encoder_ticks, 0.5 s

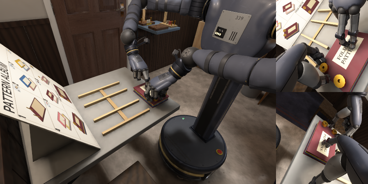R joints 94 53 -118 105 124 -40 -65, 454 -155 37, 2 5 -100, -4 100 5, 96, tips 15 -12 123, 24 106 124, 6 106 125, -10 41 66, -21 39 60. L joints 83 26 -104 116 39 -68 81, 468 -5 41, 0 0 -100, -92 38 0, 32, tips 15 -23 125, 24 -70 125, 6 -70 125, -10 -40 66, -22 -39 60. Torso joints 688. Base. Camera 800 366 451, -42 -67 -61, -86 51 4
3117,2654,711,3243,3464,1597,1308,96,15,-12,123,24,106,124,6,106,125,-10,41,66,-21,39,60,2991,2342,866,3364,2496,1278,2970,32,15,-23,125,24,-70,125,6,-70,125,-10,-40,66,-22,-39,60,688,0,0,2048

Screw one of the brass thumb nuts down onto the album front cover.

3123,2630,687,3234,3437,1598,1340,96,15,-11,124,24,105,125,5,100,128,-10,41,66,-21,39,59,2935,2210,924,3293,2517,936,3331,32,16,-23,125,23,-70,125,6,-70,125,-10,-40,65,-21,-39,60,688,0,0,2048
